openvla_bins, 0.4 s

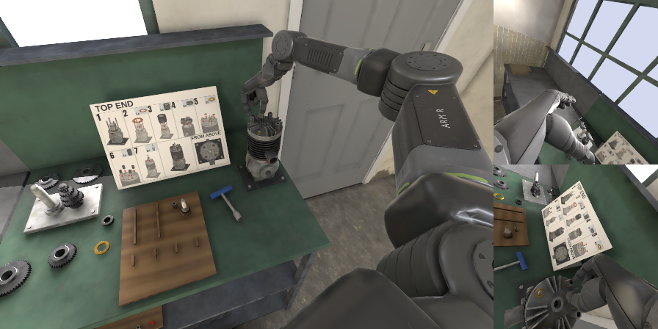R 28 -162 740, 11 74 67, -89 -23 39, 10, tips 16 30 125, 15 66 126, 6 43 74, -10 41 65, -22 40 59. L -453 51 4, 7 -33 94, 100 9 -4, 96, tips 15 12 123, 21 -106 124, 4 -106 125, -13 -107 122, -28 -104 102. Base. Head -34 45. Camera 1471, 0 -70 -71

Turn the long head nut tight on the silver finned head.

114 141 119 127 128 128 23 128 128 128 128 128 128 128 128 128 128 128 128 128 128 128 129 126 130 128 128 128 255 128 128 128 128 128 128 128 128 128 128 128 128 128 128 128 128 128 128 128 128
